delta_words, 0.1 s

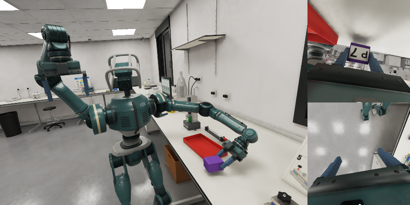R -323 71 524, 0 100 0, 89 0 46, 110. L 297 510 647, -79 61 -10, 12 1 -99, 56. Base. Camera 1463, -2 24 97, 100 9 0

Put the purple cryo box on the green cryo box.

R right 0 L left 3 up 38 near 8 ccw 4 close 12 B500500500
